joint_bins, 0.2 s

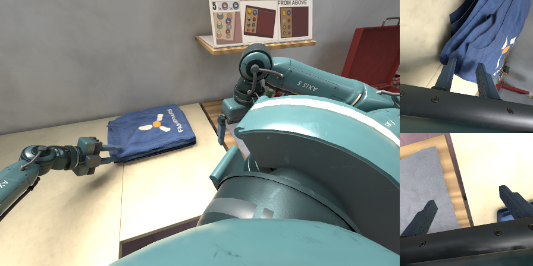R joints 103 125 -86 143 -83 105 -122, 172 -420 955, -1 -1 -100, 63 78 -1, 106. L joints 74 -11 -94 34 -48 47 19, 540 -217 834, -4 -79 -61, -2 -61 79, 35. Torso joints 343. Base. Head -56 42. Camera 76 -69 1278, 41 -62 -67, -83 -56 0

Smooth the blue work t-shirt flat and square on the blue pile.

128 128 128 128 128 128 128 246 128 124 128 123 128 129 128 81 128 128 128 128 128 128
